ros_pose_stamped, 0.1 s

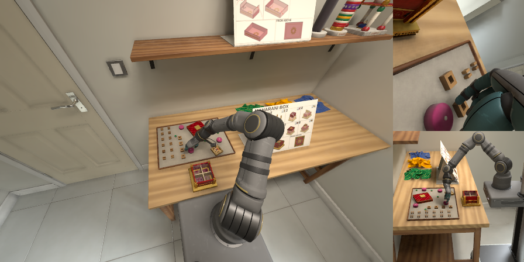R 471 70 38, 26 5 -97, -17 99 0, 31, tips 13 9 105, 13 70 106, 5 37 62. Base. Camera 16 141 715, 65 -15 -75, -23 -97 0
pose: {position: {x: 0.4706, y: 0.0700, z: 0.0377}, orientation: {x: -0.086, y: 0.988, z: 0.011, w: 0.131}}
gripper: {position: 0.0312}
thumb: {thumb_x: 0.0127, thumb_y: 0.0093, thumb_z: 0.1046}
index: {index_x: 0.0126, index_y: 0.0696, index_z: 0.1055}
middle: {middle_x: 0.0053, middle_y: 0.0365, middle_z: 0.0624}
base: {forward: 0.0000, left: 0.0000, turn_left: 0.000}

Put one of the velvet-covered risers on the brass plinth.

pose: {position: {x: 0.4705, y: 0.0698, z: 0.0253}, orientation: {x: -0.086, y: 0.988, z: 0.011, w: 0.131}}
gripper: {position: 0.0259}
thumb: {thumb_x: 0.0127, thumb_y: 0.0134, thumb_z: 0.1046}
index: {index_x: 0.0126, index_y: 0.0652, index_z: 0.1055}
middle: {middle_x: 0.0053, middle_y: 0.0365, middle_z: 0.0617}
